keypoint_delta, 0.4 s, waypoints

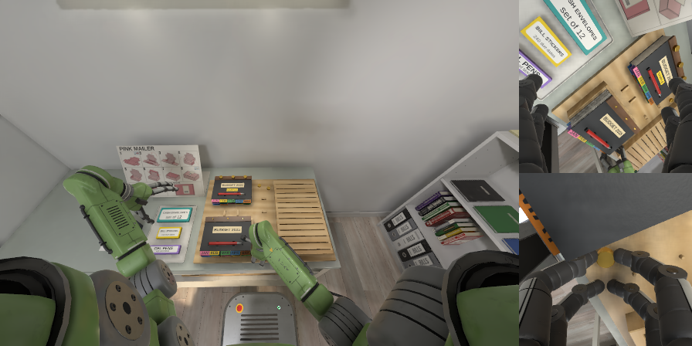R 9 831 210, 0 100 0, 37 0 93, 15, tips 19 -15 146, 18 16 146, -18 9 144, -18 -9 144. L -388 600 342, 21 93 31, 53 -37 76, 126, tips 18 74 147, 18 -74 147, -18 -74 147, -18 74 147. Base. Camera 866, 0 77 63, 100 0 0

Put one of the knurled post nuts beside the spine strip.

R500470499505501515494501488t500505498i500493498 L500500499 B500500500
